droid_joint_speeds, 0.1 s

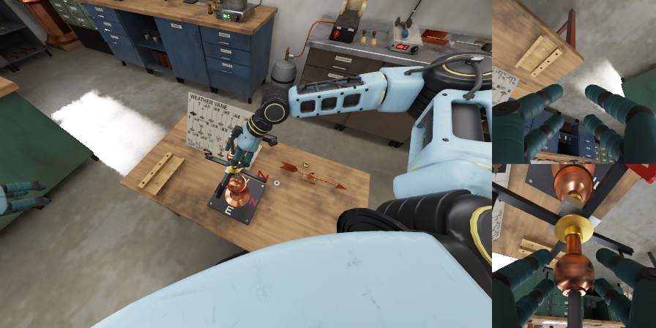R joints 102 56 -113 121 98 -46 -107, 425 -89 339, 11 48 -87, -97 23 0, 46, tips 19 -31 130, 19 31 131, -19 31 131, -19 -31 130. L joints 105 105 -101 126 77 -67 -66, 433 422 397, 50 0 -87, -1 100 0, 21, tips 19 19 131, 19 -19 131, -19 -19 131, -19 19 131. Torso joints 793. Base. Camera 118 -23 780, 51 -18 -84, -34 -94 0

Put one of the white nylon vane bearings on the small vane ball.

[0.07, 0.27, 0.02, 0.11, 0.11, -0.13, -0.19, 0.60, 0.008, 0.029, 0.006, 0.000, -0.027, 0.005, 0.000, -0.027, 0.006, 0.000, 0.021, 0.005, 0.00, 0.00, 0.00, 0.00, 0.00, 0.00, 0.00, 0.81, 0.000, 0.000, 0.000, 0.000, 0.000, 0.000, 0.000, 0.000, 0.000, 0.000, 0.000, 0.000, 0.000, 0.000, 0.000, 0.00]
